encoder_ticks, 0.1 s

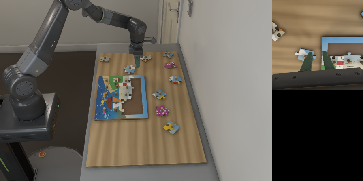R joints -34 51 68 0 61 30, 591 276 93, 0 0 -100, 7 -100 0, 27. Torso joints 506. Base. Camera 521 -913 975, 4 74 -67, 100 -6 -1
1663,2629,2820,2046,2744,2390,27,506,0,0,2048

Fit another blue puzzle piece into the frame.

1628,2690,2697,2047,2805,2272,27,506,0,0,2048
